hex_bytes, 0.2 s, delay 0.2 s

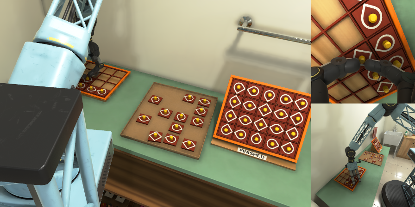R -286 741 1060, -7 100 -4, -85 -8 -52, 7, tips 0 -17 158, 30 111 168, 0 13 161, -30 111 167. Camera 772, 2 64 77, 100 -4 0

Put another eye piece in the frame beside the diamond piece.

8D778D7978027FF80FD958007EB80080082E7D080081D80080083C7D6
